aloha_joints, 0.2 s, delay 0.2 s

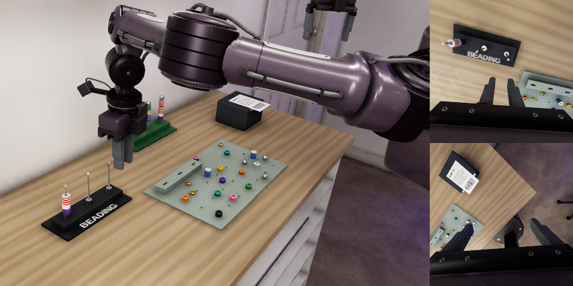R joints 138 23 -136 78 -80 47 155, 556 -229 1209, 0 0 -100, -43 -90 0, 110. L joints 109 58 -119 78 -80 12 137, 524 423 1006, 0 0 -100, 46 -89 0, 23. Torso joints 789. Base. Camera -205 831 1509, 65 -59 -47, -62 -77 11
[1.900, 1.008, -2.073, 1.368, -1.388, 0.207, 2.388, 0.21, 2.416, 0.407, -2.378, 1.354, -1.391, 0.818, 2.711, 1.00, 0.789, 0.000, 0.000, 0.000]

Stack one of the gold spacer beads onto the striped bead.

[1.835, 0.896, -2.062, 1.539, -1.291, 0.170, 2.498, 0.21, 2.417, 0.408, -2.377, 1.355, -1.391, 0.817, 2.712, 1.00, 0.789, 0.000, 0.000, 0.001]
